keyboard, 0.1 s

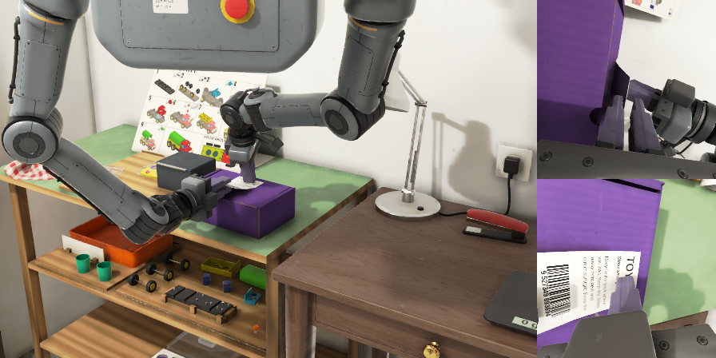R -50 623 1577, 9 93 36, 27 -37 89, 0. L -108 612 1500, 58 0 82, 0 -100 0, 12. Base. Camera 718, 0 37 93, 100 0 0

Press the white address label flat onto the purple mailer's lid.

R> a1 r9 s2 L> a11 r6 s14
